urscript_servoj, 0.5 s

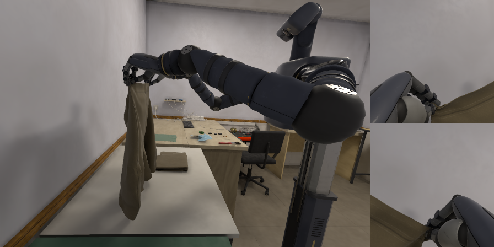R joints 62 23 -39 94 25 -56 33, 722 -78 543, 61 25 -75, 73 19 65, 0, tips 13 44 124, 21 53 126, 3 50 125, -12 47 122, -27 49 110. L joints 62 59 -49 107 41 -36 56, 666 237 545, 61 -39 -69, -75 -1 -66, 0, tips 11 -51 120, 21 -55 126, 4 -57 127, -13 -47 122, -28 -49 109. Torso joints 878. Base. Camera 430 800 532, 10 -98 -20, -99 -11 6
servoj([1.0784, 0.4014, -0.6856, 1.6332, 0.4281, -0.9738, 0.5750]) # right
rq_move(255) # right
set_thumb([0.013, 0.044, 0.124]) # right
set_index([0.021, 0.053, 0.126]) # right
set_middle([0.003, 0.050, 0.125]) # right
set_ring([-0.012, 0.047, 0.122]) # right
set_little([-0.027, 0.049, 0.110]) # right
servoj([1.0823, 1.0351, -0.8482, 1.8618, 0.7110, -0.6357, 0.9735]) # left
rq_move(255) # left
set_thumb([0.011, -0.051, 0.120]) # left
set_index([0.021, -0.055, 0.126]) # left
set_middle([0.004, -0.057, 0.127]) # left
set_ring([-0.013, -0.047, 0.122]) # left
set_little([-0.028, -0.049, 0.109]) # left
set_torso([0.878])
set_base([0.000, 0.000, 0.0000])

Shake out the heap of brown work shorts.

servoj([1.1147, 0.3074, -0.6954, 1.3663, 0.3970, -0.6942, 0.4978]) # right
set_thumb([0.020, 0.080, 0.104]) # right
set_index([0.019, 0.028, 0.115]) # right
set_middle([0.005, 0.040, 0.119]) # right
set_little([-0.027, 0.050, 0.110]) # right
servoj([1.1286, 0.9340, -0.9049, 1.6030, 0.7602, -0.4102, 0.7902]) # left
set_thumb([0.020, -0.073, 0.107]) # left
set_index([0.020, -0.033, 0.116]) # left
set_middle([0.005, -0.043, 0.120]) # left
